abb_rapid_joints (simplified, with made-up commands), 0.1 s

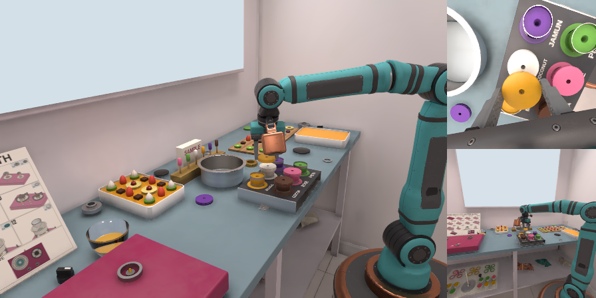R joints -48 -5 102 -8 84 -87, 447 380 134, 9 -10 -99, -70 -71 1, 60. Base. Camera -202 1181 524, 69 -64 -33, -68 -73 -2
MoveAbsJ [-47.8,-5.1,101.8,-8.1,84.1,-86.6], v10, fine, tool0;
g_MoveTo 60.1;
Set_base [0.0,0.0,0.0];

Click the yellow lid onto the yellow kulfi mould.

MoveAbsJ [-51.5,-1.8,100.4,-7.8,82.5,-82.4], v300, fine, tool0;
g_MoveTo 50.3;
Set_base [0.0,-0.1,0.0];
